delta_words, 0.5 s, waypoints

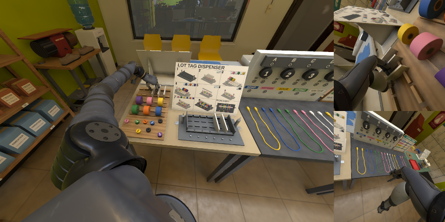R 525 177 70, 0 100 0, 72 0 69, 96, tips 15 -12 123, 21 106 124, 4 106 125, -13 107 122, -28 104 102. L -103 496 717, 3 96 28, -99 0 12, 18, tips 14 -31 124, 24 -63 125, 7 -63 125, -10 -40 66, -22 -39 59. Base. Head 46 45. Camera 542, 0 71 70, 100 0 0

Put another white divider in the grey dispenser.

R right 0 L right 0 tipaway 0 close 9t501496500i500505500m500505500r500500500l500500500 B500500500 E499500
